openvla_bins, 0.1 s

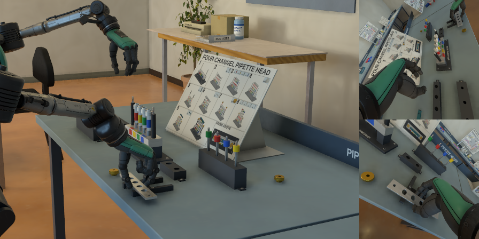R -105 159 1510, 0 97 25, 90 -11 42, 26, tips 15 25 124, 23 67 126, 6 66 126, -10 41 59, -21 40 54. L -188 -161 1978, 0 97 25, -82 -14 55, 33, tips 15 -23 125, 23 -71 125, 6 -71 126, -10 -40 66, -21 -39 60. Base. Camera 548, 0 -97 -24

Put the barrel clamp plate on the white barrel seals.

128 121 127 128 128 128 31 128 128 128 128 128 128 128 128 128 128 128 128 128 128 128 128 128 128 128 128 128 90 128 128 128 128 128 128 128 128 128 128 128 128 128 128 128 128 128 128
